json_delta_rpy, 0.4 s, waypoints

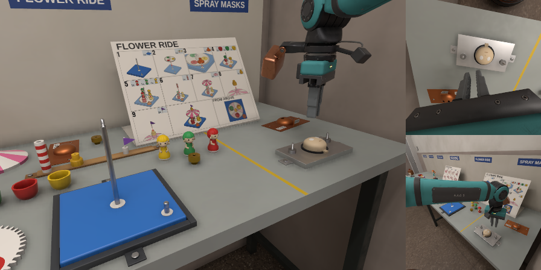R 764 -205 90, 0 0 -100, -43 90 0, 14. Camera 347 283 263, 85 -39 -36, -43 -90 -3

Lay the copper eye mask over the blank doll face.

{"arm": {"position": {"x": 95.1, "y": -60.5, "z": 1.0}, "rotation": {"roll": -0.3, "pitch": 0.0, "yaw": 56.4}}}
